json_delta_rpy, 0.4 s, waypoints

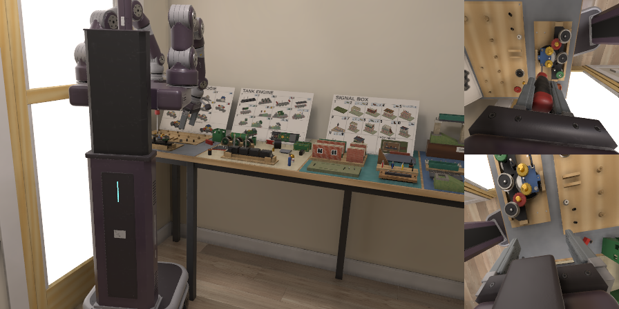R 367 -147 113, 9 29 -95, 96 -28 0, 94. L 424 18 198, -1 1 -100, -89 46 1, 30. Base. Camera -1618 -545 507, 96 8 -26, 9 -100 3

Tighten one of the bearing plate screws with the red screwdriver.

{"right": {"position": {"x": 0.8, "y": -0.2, "z": -0.2}, "rotation": {"roll": 0.0, "pitch": 0.1, "yaw": 0.0}}, "left": {"position": {"x": 1.5, "y": -3.1, "z": -3.9}, "rotation": {"roll": -0.7, "pitch": 0.0, "yaw": -55.7}, "grip": 0.22}}
